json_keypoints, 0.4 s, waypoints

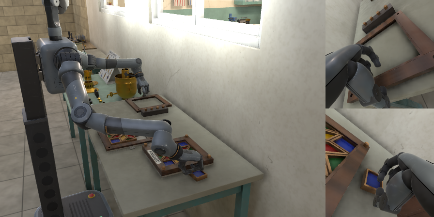R 429 -727 853, 20 -3 -98, 97 -14 21, 4, tips 17 32 107, 25 61 109, 6 44 74, -13 40 66. L 628 294 847, 1 -2 -100, -14 99 -2, 28, tips 17 -16 108, 27 -77 109, 6 -44 75, -13 -40 67. Base. Camera -137 -1606 1547, 41 84 -37, 90 -44 -2
{"right": {"points": [404.1, -723.4, 970.9, 416.8, -725.2, 851.0, 440.2, -728.5, 856.0], "thumb": [16.7, 31.7, 107.5], "index": [25.2, 60.7, 108.6], "middle": [5.6, 44.0, 74.5], "ring": [-13.1, 40.1, 66.2]}, "left": {"points": [627.5, 297.1, 967.1, 625.2, 317.8, 846.5, 631.8, 270.6, 847.7], "thumb": [16.9, -16.0, 107.9], "index": [26.7, -76.7, 108.7], "middle": [5.6, -43.7, 74.6], "ring": [-13.1, -40.2, 66.7]}, "base": [0.0, 0.0, 0.000]}

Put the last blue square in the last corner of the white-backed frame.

{"right": {"points": [402.2, -723.3, 951.1, 415.6, -724.8, 831.3, 439.2, -727.9, 836.4], "thumb": [16.8, 31.8, 107.5], "index": [24.8, 60.8, 108.6], "middle": [5.6, 44.1, 74.2], "ring": [-13.3, 39.9, 65.9]}, "left": {"points": [627.1, 297.2, 967.5, 624.8, 317.7, 846.9, 631.4, 270.8, 848.1], "thumb": [17.0, -15.8, 108.0], "index": [26.3, -76.5, 108.7], "middle": [5.6, -43.7, 74.7], "ring": [-13.3, -40.1, 66.2]}}
